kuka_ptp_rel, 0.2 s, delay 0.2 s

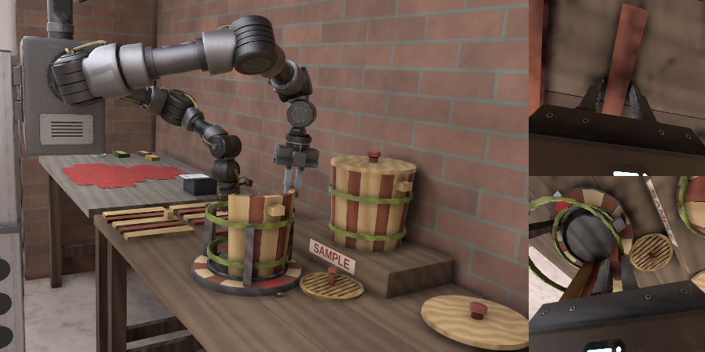R joints 108 28 -126 81 -67 24 -112, 588 -304 1007, -7 1 -100, 96 -29 -7, 14. L joints 77 2 -113 66 -58 -18 -19, 602 65 796, 27 3 -96, 10 -100 0, 46. Torso joints 792. Base. Camera -69 -1456 1311, 44 88 -20, 90 -44 6

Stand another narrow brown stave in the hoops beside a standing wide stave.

R: PTP_REL {A1 0.05, A2 0.12, A3 0.15, A4 0.24, A5 -0.12, A6 -0.10, A7 0.59}
R: GRIP(54.0)
L: PTP_REL {A1 -0.04, A2 0.00, A3 -0.02, A4 -0.08, A5 0.06, A6 0.03, A7 -0.07}
L: GRIP(5.6)
